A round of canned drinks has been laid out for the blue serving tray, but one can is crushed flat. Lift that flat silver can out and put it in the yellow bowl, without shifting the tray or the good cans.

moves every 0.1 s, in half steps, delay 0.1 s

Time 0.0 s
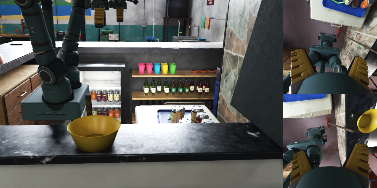C518 R460515519500600500507500400087e380484539 L472513609500600500507500400087e409484661

hold
R508502503500498500500
R518508508
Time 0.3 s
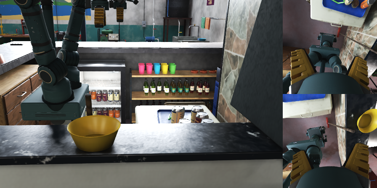C518 R460515519500600500507500400087e380484539 L472513609500600500507500400087e409484661

R541518517500494500500
R563528527500488500500
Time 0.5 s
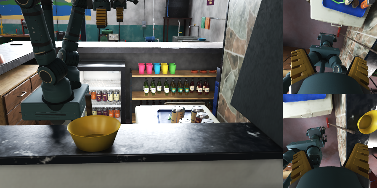C518 R464517521500600500509500400087e383484538 L472513609500600500507500400087e409484661

R584536536500484500500
R594544540500484500500
